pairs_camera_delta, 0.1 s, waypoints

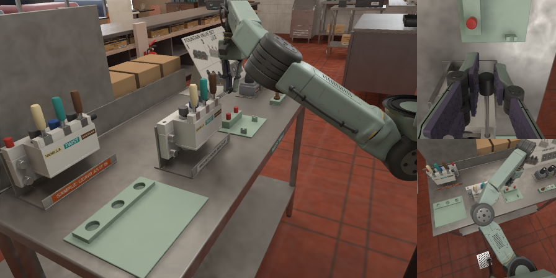R 78 -177 1006, -1 91 41, 88 20 -44, 16. Base. Camera 481, -3 -88 -47

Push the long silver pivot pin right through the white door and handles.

position x=-6 y=+6 z=-11 rotation rx=-0.4 ry=-1.1 rz=-0.4 grip=-9 | base forward=+0 left=+0 turn_left=+0.0
